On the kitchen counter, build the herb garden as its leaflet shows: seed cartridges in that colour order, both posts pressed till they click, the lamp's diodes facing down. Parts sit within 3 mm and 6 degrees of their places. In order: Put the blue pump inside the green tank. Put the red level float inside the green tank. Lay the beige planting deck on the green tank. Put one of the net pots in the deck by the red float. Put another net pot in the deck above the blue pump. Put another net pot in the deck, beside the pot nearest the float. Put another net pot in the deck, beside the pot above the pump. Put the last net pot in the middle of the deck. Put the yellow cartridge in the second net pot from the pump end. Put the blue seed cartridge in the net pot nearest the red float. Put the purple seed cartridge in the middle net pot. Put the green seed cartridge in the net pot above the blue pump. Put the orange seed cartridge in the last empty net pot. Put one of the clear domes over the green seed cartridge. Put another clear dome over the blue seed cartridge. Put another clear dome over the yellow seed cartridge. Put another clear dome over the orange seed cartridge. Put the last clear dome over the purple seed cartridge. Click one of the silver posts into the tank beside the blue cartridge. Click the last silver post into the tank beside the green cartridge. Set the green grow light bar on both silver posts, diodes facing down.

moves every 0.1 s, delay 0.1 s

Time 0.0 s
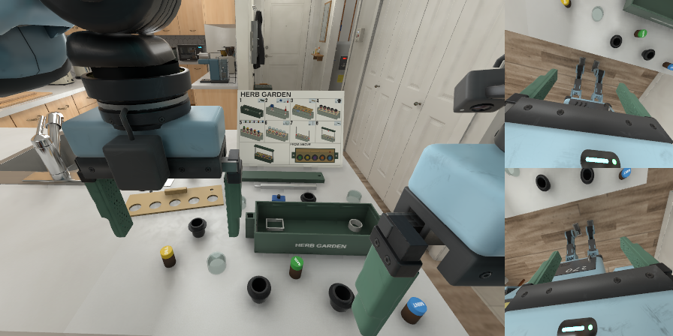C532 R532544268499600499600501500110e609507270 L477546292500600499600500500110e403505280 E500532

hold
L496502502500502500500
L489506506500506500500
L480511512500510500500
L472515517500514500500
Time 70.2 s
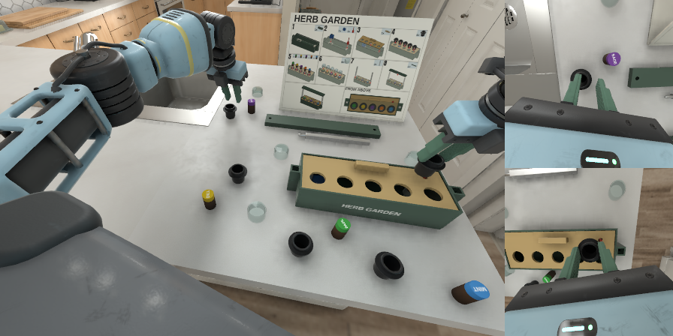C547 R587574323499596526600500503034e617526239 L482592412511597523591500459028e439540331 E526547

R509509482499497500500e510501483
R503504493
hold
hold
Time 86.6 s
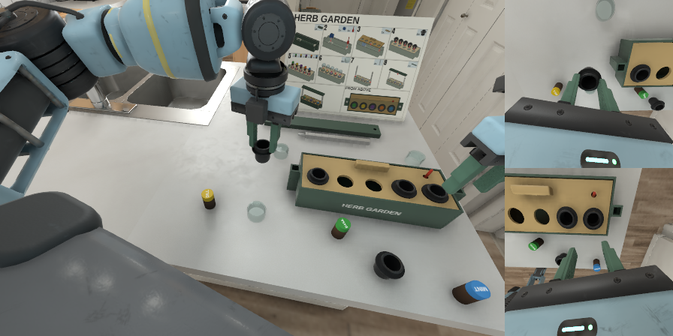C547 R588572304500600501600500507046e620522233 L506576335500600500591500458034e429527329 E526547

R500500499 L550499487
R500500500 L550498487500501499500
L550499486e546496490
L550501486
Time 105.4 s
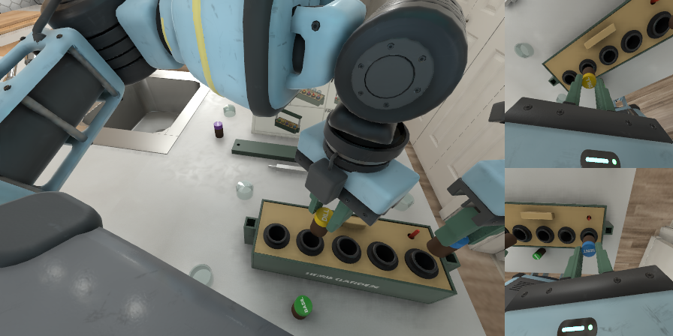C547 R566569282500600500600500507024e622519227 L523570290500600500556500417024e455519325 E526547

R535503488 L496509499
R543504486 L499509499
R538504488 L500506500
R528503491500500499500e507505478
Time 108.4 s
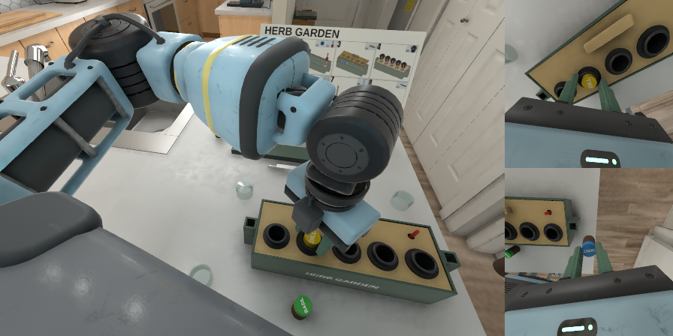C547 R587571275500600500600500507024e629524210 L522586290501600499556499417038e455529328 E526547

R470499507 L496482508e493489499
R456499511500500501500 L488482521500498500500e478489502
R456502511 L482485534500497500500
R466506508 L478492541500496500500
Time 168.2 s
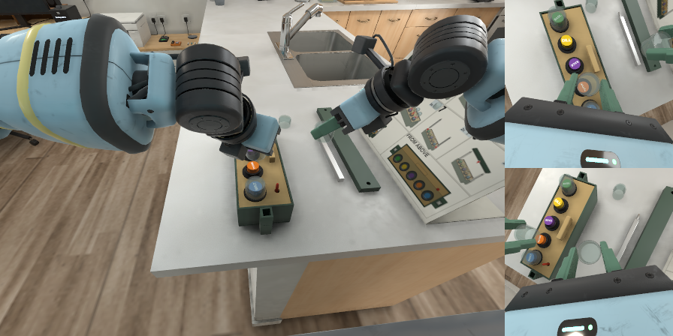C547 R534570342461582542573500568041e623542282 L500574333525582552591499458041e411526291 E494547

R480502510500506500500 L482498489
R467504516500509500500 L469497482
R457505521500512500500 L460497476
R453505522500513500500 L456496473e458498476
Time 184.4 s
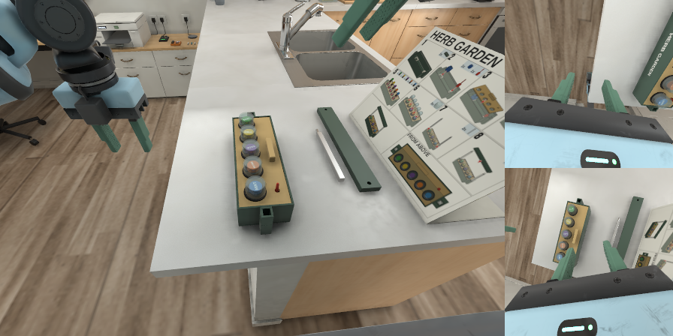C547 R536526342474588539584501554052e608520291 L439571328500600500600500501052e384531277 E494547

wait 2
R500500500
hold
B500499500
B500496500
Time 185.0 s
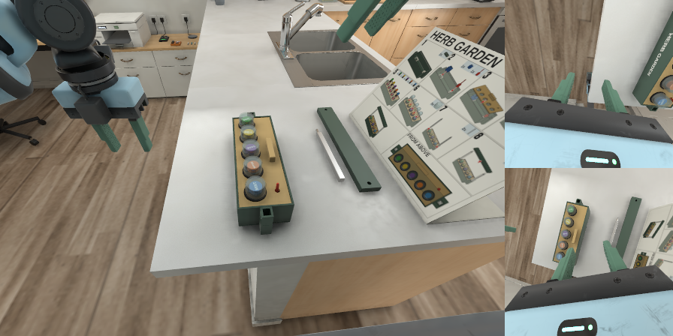C547 R536525342474588539584501554052e608520290 L439571328500600500600500500052e384531277 E494547

B500493500
B500490500
B500487500
B500484500
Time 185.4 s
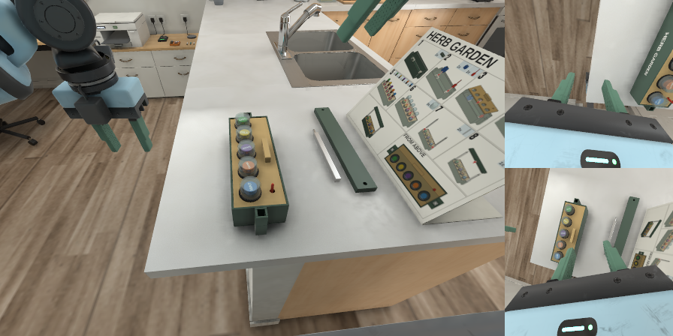C547 R536525342474588539584501554052e608520290 L439571328500600500600500500052e383531277 E494547

B500482500
B500480499
B500477499
B500474500
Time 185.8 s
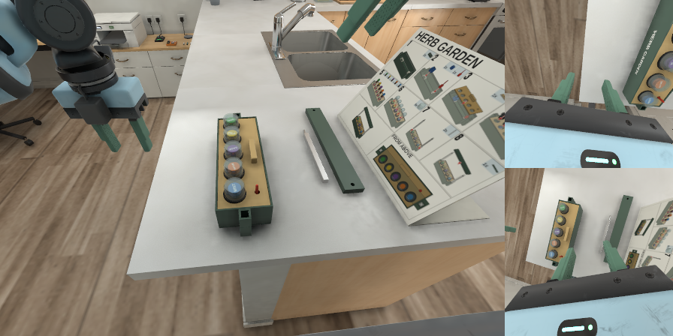C547 R536525342474588539584501554052e607520290 L439571328500600500600500500052e383531276 E494547

B500472500
B500471500
B500469500
B500467500
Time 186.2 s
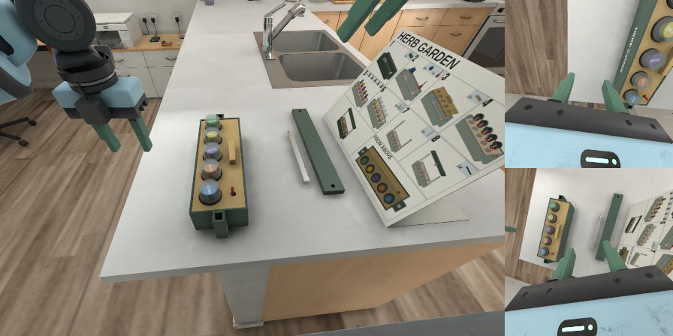C547 R536525342474588539584501554052e607520290 L439571328500600500600500500052e382531276 E494547

B500465500
B501464500
B501463500
B500462499
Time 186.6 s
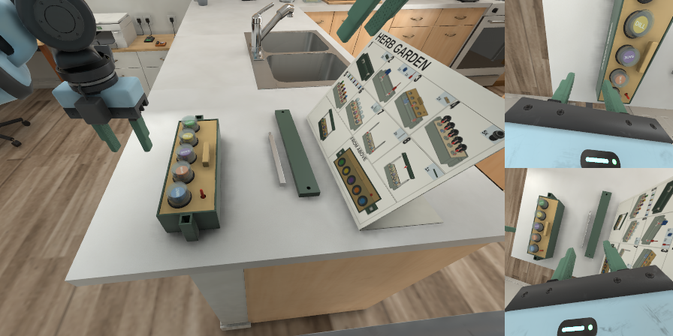C547 R536525342474588539584501554052e606520290 L439571328500600500600500500052e382531276 E494547

B500462499
B500461500
B500461500
B500461500
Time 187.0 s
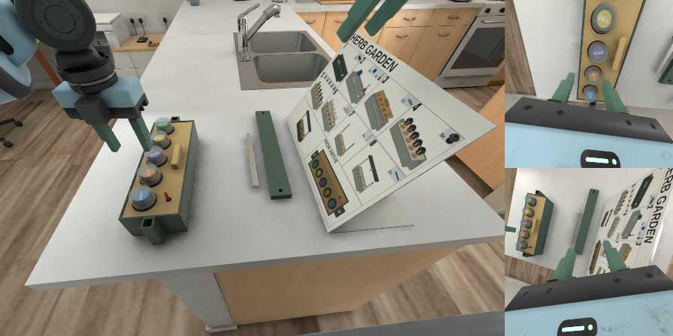C547 R536525342474588539584501554052e606520290 L439571328500600500600500500052e382531277 E494547

B500461500
B500461500
B500462499
B500462499
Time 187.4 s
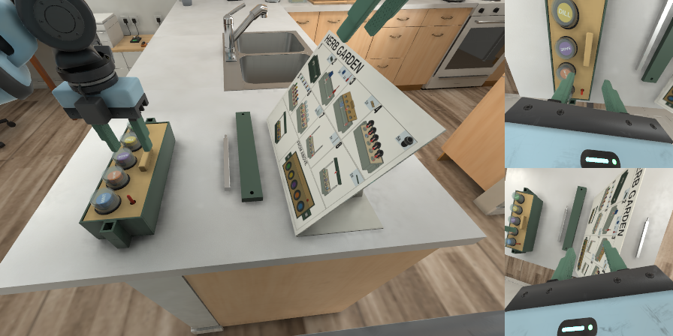C547 R536525342474588539584501554052e606520290 L439571328500600500600500500052e382531276 E494547

B500463500
B500465500
B500467500
B500468500
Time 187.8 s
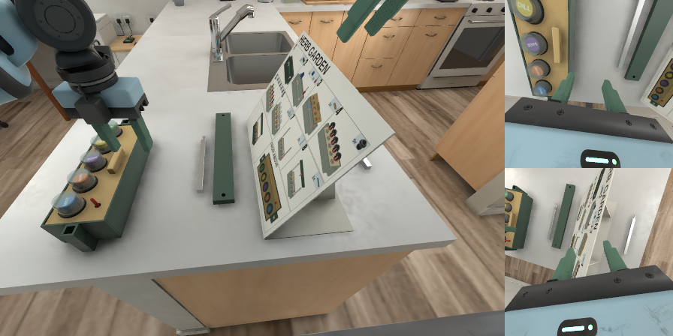C547 R536525342474588539584501554052e606520290 L439571328500600500600500500052e382531276 E494547

B500470500
B500471500
B500473500
B500476500
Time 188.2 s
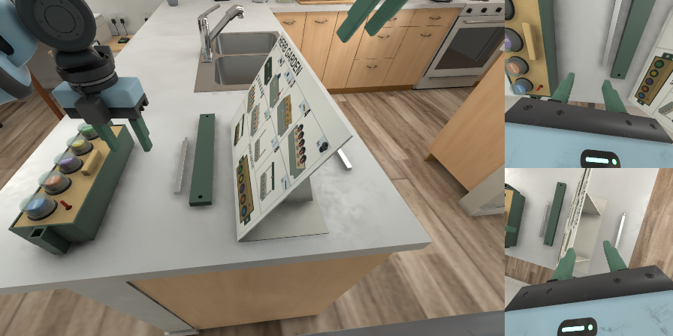C547 R536525342474588539584501554052e607520290 L439571328500600500600500500052e382531276 E494547

B500479500
B500481500
B500483500
B500486499
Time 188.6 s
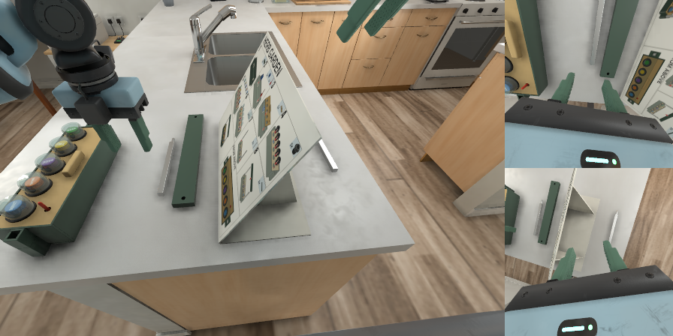C547 R536525342474588539584501554052e607520290 L439571328500600500600500500052e383531277 E494547

B500489499
B500492500
B500494501
hold
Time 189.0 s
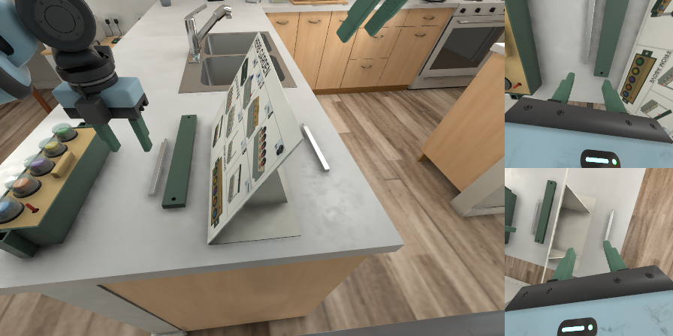C547 R536525342474588539584501554052e608520290 L439571328500600500600500501052e384531277 E494547

hold
hold
R499503501500496500488
R500507502500492499500
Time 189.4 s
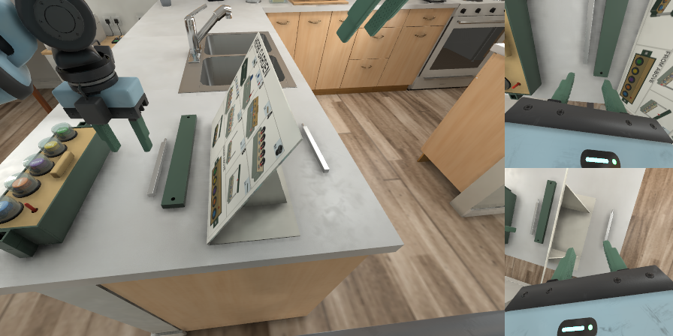C547 R536525342474588539584501555052e609520290 L439571328500600500600500500052e384531277 E494547

R501512504499487499500
R500514505499483499500
R500515505499482499500
R500515504499481498500
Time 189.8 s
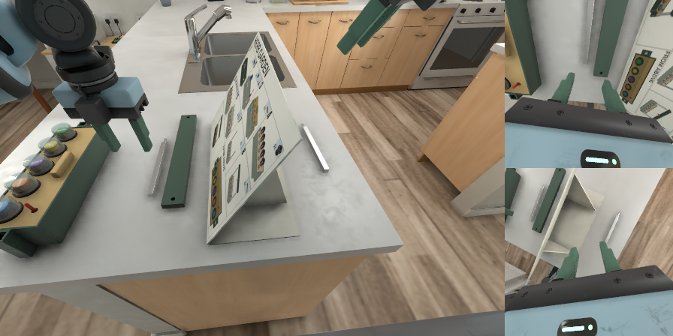C547 R536531343467589531570501571040e609524291 L439571328500600500600500500052e384531277 E494547

R500516504499481498500
R500516505500482499500
R501516505500482499500
R501516504500481498500
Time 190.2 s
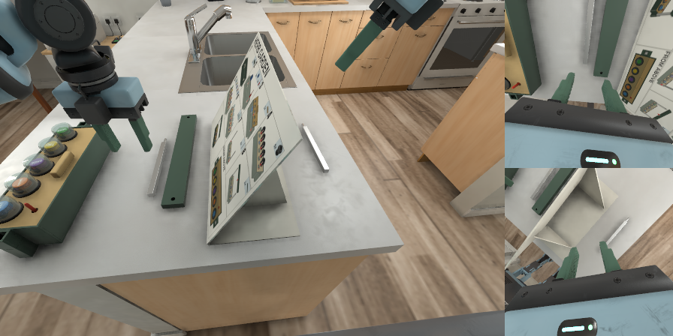C547 R536538345462590520547501588040e609529292 L439571328500600500600500500052e384531277 E494547

R501515504500481498500
R501516504499482498500e494505505
R501516505500482498500e495504504
R501516505500482498500
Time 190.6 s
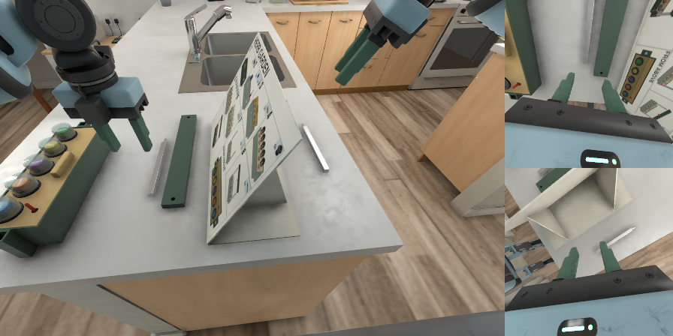C547 R537544347460591507520501598040e607532294 L439571328500600500600500500052e384531277 E494547

R502516504500481498500
R502515504501481498500
R502516505501482498500
R502516505501482498500
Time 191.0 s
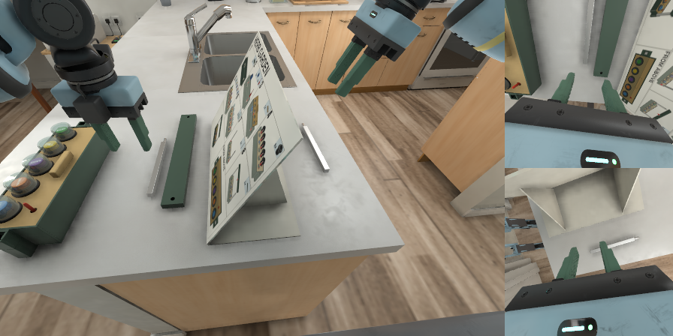C547 R538551349462592496491501600040e604535297 L439571328500600500600500500052e384530276 E494547

R502516504501481498500
R502516504501481498500
R502517505501482498500
R502516505501482498500
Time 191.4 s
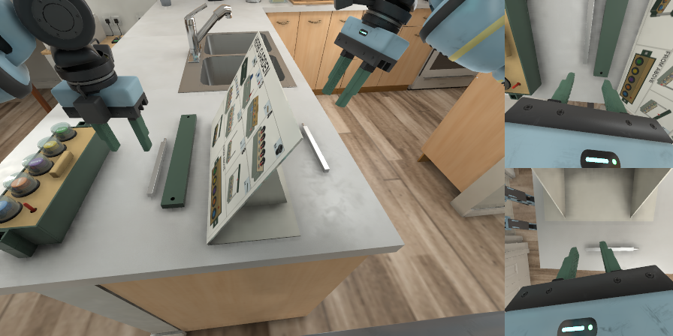C547 R538558351467593487463500593040e599537299 L439571328500600500600500500052e384530277 E494547

R502516505501481498500e490497504
R502516505501481498500e491492503
R502515505502482498500e491496503
R502516505502482498500
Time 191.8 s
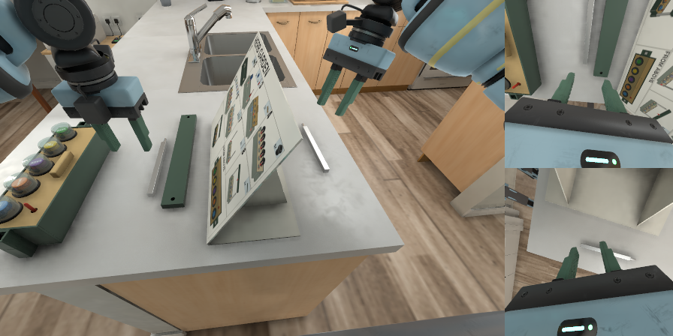C547 R539565353474594479438501579040e595537301 L439571328500600500600500500052e384530277 E494547

R503516505502481499500
R503517505502481499500e490500505
R503516506502482499500e491496503
R502515506502481499500e489498503
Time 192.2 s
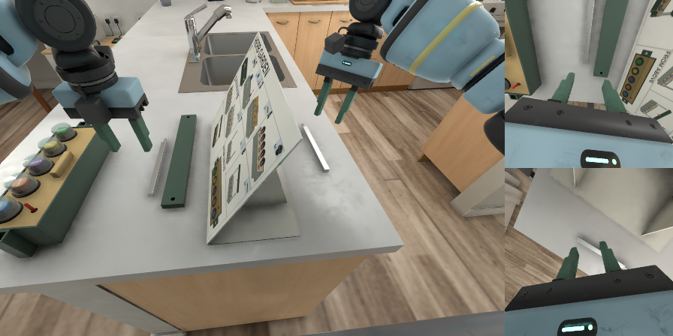C547 R541572355482595475419500558040e590537303 L439571328500600500600500500052e384530276 E494547

R503516505502481499500
R503517505502482498500
R503516506502482499500
R502515506502481499500
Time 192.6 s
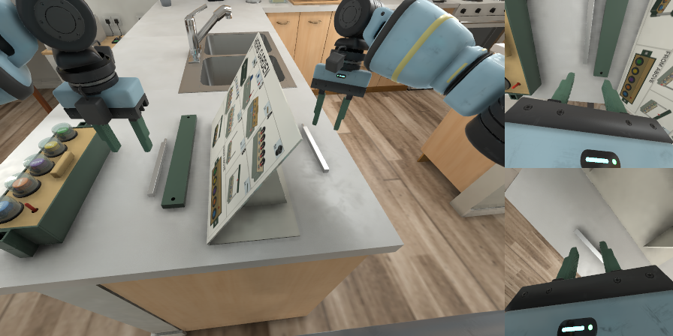C547 R542579358491596473406500533040e585538305 L439571329500600500600500500052e384531277 E494547

R502516506502481499500
R502517506502481500500
R502518506502481500500
R503519506502482500500
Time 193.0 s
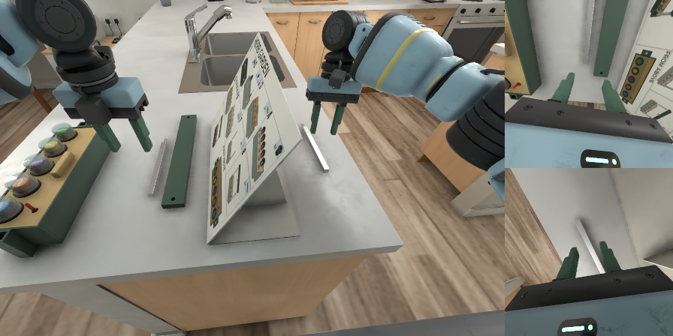C547 R543587360499596474400500504040e581541306 L439571329500600500600500500052e384531277 E494547

R502519504502486500500
R501519503501491500500
R501512502
hold
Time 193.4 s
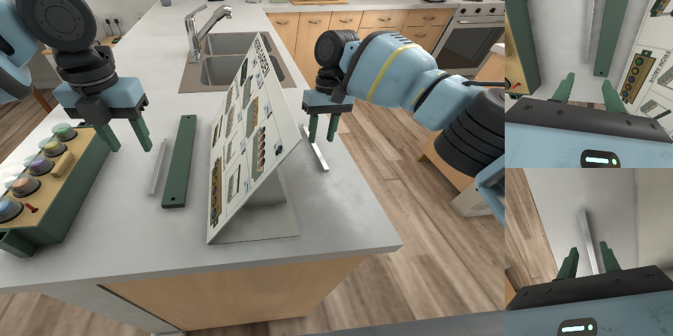C547 R544595362503597475401500486040e579545307 L439571329500600500600500500052e384531277 E494547

hold
hold
hold
R500505501501500499500
R500511502501499499500
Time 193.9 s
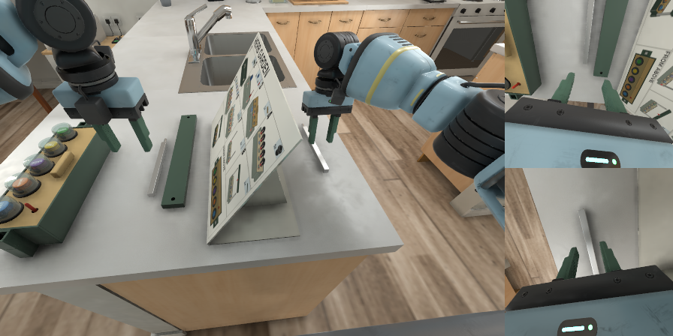C547 R544595362503597476401500486040e579545307 L439571329500600500600500500052e384531277 E494547

R500516502e497504501
R500518502
R499516501
R499514500
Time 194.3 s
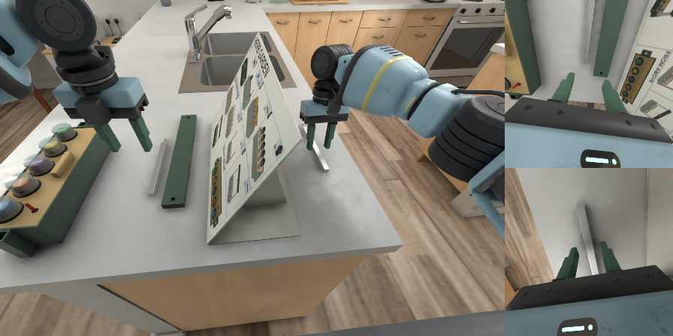C547 R544602363504597476401501485040e578547307 L439571329500600500600500500052e384531277 E494547

R500508500
hold
hold
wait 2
R500499500500500500460
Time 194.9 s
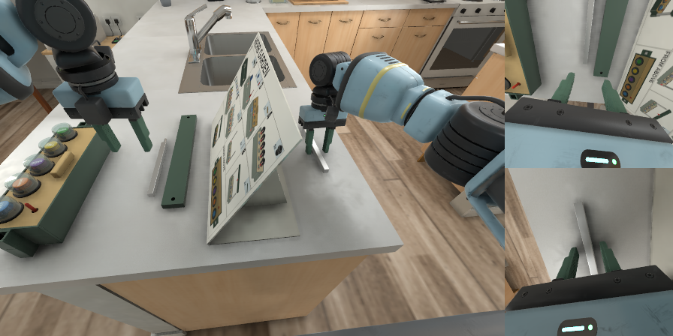C547 R544605363504597476401500485040e578549307 L439571329500600500600500500052e384531277 E494547

hold
R500500500
hold
hold
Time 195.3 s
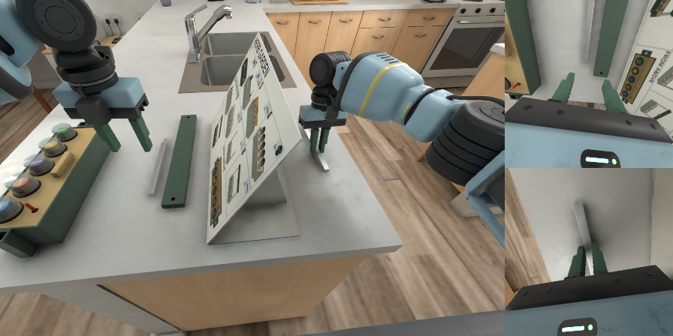C547 R544605363504597477401500485013e578549307 L439571329500600500600500500052e384531277 E494547

hold
R500495499500501500500
R499484496500503500500
R499476492501507500500
R499476485501514500500
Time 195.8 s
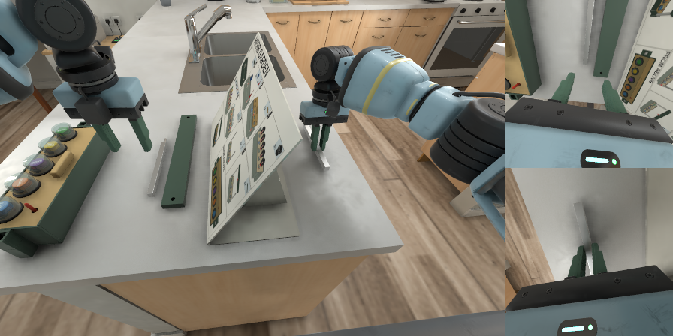C547 R543600362503597477401501488013e579548306 L439571328500600500600500500052e384531277 E494547

R499480480501518501500
R499485479501519501500e529494491
R499488479501519500500
R499489480501519500500
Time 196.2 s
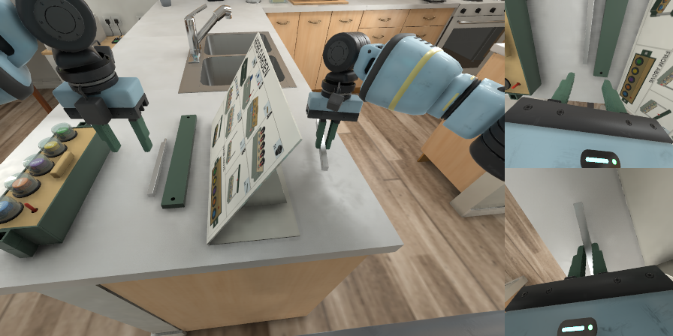C547 R543592353498598480401501515013e590545303 L439571328500600500600500500052e384531277 E494547

R499489480501518500500
R499489480501518500500
R499489480501519500500
R499489480501519500500
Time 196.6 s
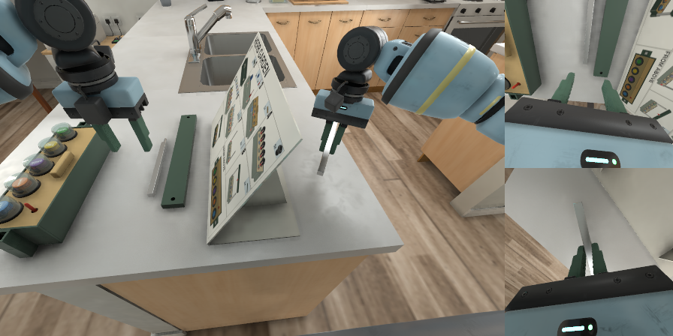C547 R543588345493598484409500542013e600544299 L439571328500600500600500500052e384531277 E494547

R499489480501519499500
R500489480501519499500e516493490
R500490480501518499500
R500490480500518499500
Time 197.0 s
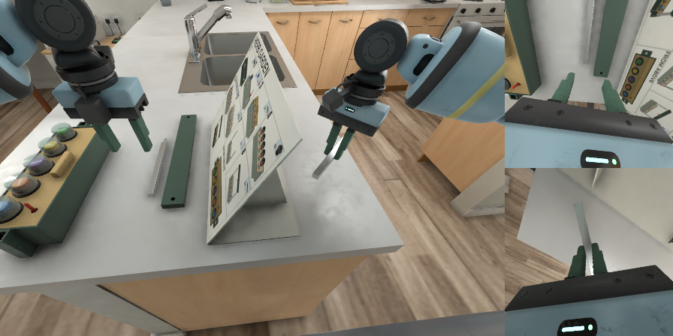C547 R543583336490599489425500566013e608542295 L439571328500600500600500500052e384531277 E494547

R499489480500519499500
R500489480500519499500
R500490480500518499500
R500489480500518499500
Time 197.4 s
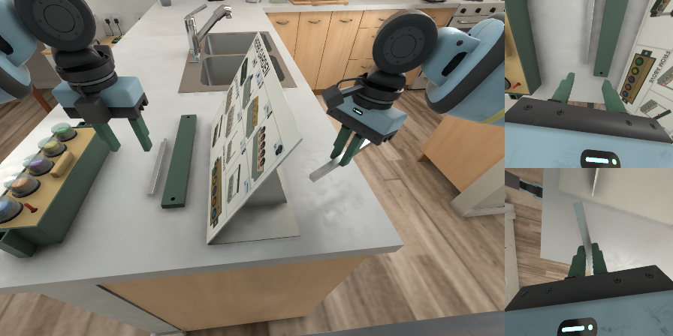C547 R542578327490599493447500585013e613540291 L439571328500600500600500500052e384531277 E494547

R500489480500519498500
R500489480500519498500e507489493
R500490480500518498500
R500489480500518498500
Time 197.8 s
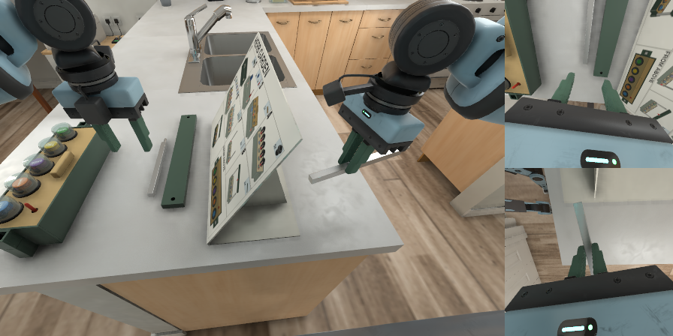C547 R542574318491600497473500596013e616537288 L439571329500600500600500500052e384531277 E494547

R500490479500519499500
R500489480500519499500
R501490480499519498500
R501490479499519498500
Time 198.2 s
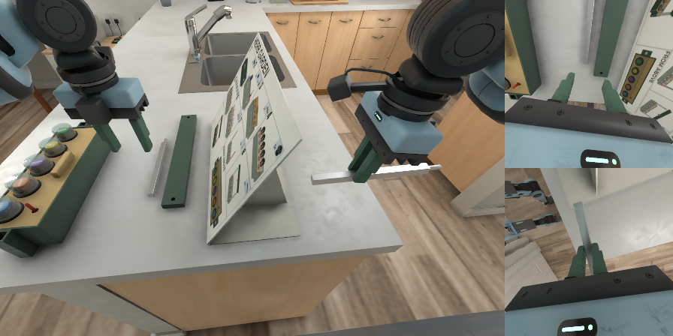C547 R543569310493600500501500600013e618534286 L439571329500600500600500500052e384531277 E494547

R500490479499518498500
R500489480499518498500
R500489479498519499500
R501489479498519499500e502487496
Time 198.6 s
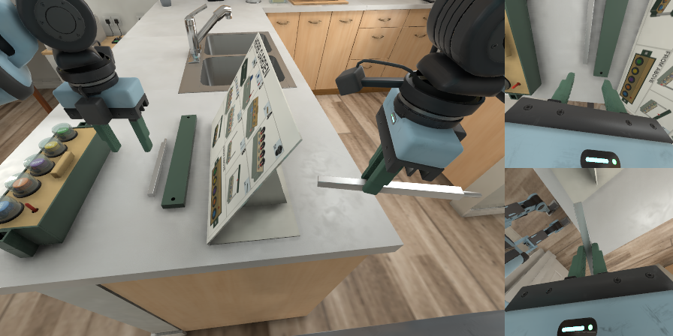C547 R543565301496600501529500596013e619530285 L439571329500600500600500500052e384531277 E494547

R501490479499518498500e501486495
R500490479499518498500
R500491482498516499500
R500492486499513499500
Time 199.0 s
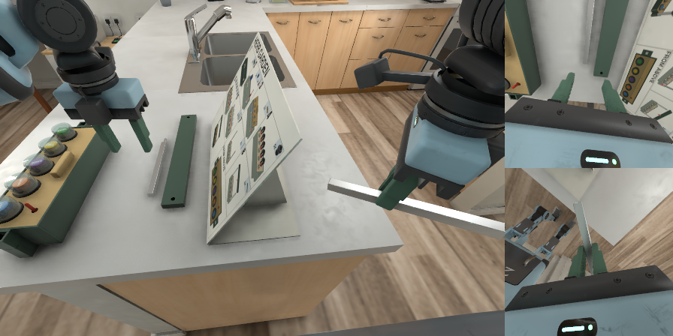C547 R543560291499600501555500584013e619524283 L439571328500600500600500500052e384531277 E494547

R501496491499508499500
hold
R500500500
hold
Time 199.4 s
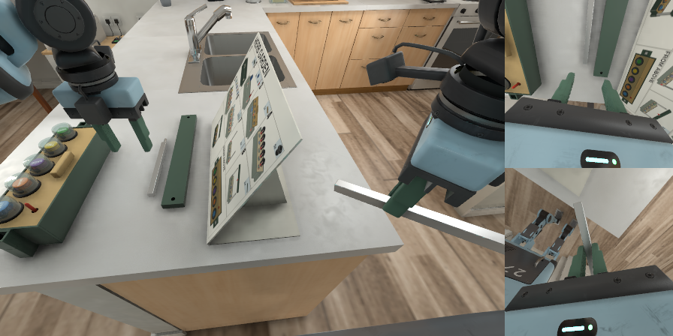C547 R543558288500600500563500578013e619522282 L439571329500600500600500500052e384531277 E494547

hold
hold
B500502499
B499504498
B498506498
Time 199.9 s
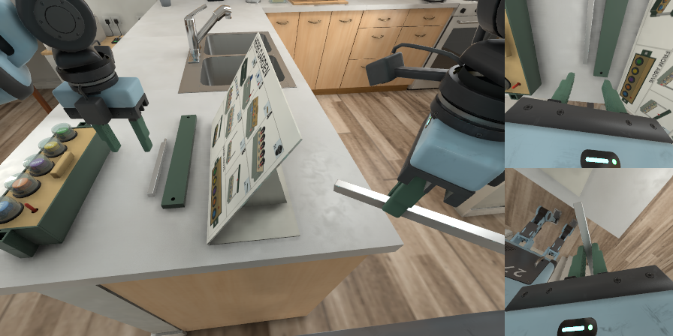C547 R543558288500600500562500578013e619522282 L439571328500600500600500500052e384531276 E494547

B498508497
B498511496
B497513495
B496514495
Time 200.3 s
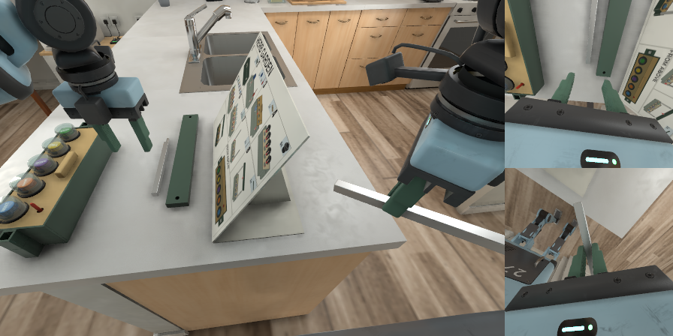C547 R543558288500600500562500578013e619522283 L439571328500600500600500500052e384531277 E494547

B496516494
B496518493
B496520492
B495522492
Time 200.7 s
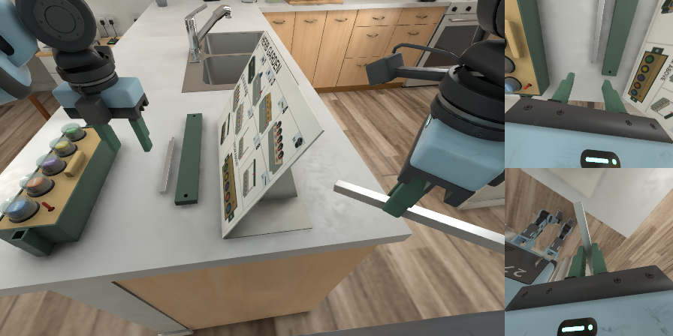C547 R543558288500600500562500578013e619522283 L439571329500600500600500500052e385531277 E494547

B494524491
B494526490
B494527490
B494528489
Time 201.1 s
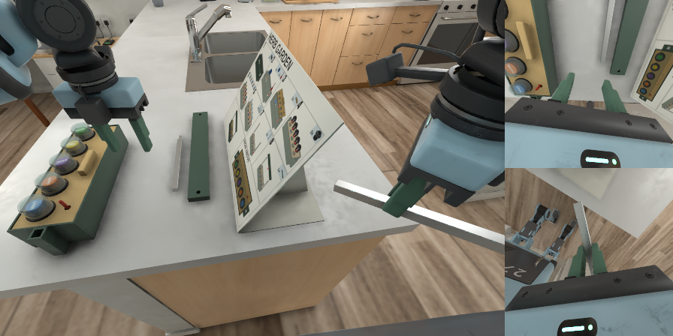C547 R543558288500600500562500578013e620522283 L439571329500600500600500500052e385531277 E494547

B493530489
B493532488
B493533488
B493534487
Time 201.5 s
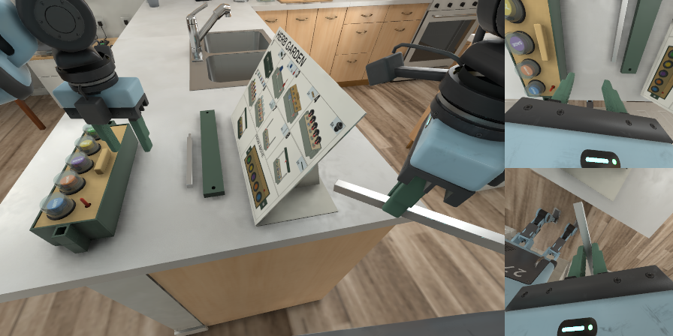C547 R543558288500600500562500578013e620522283 L439571329500600500600500500052e385531277 E494547

B492535487
B492536486
B492537486
B491538486
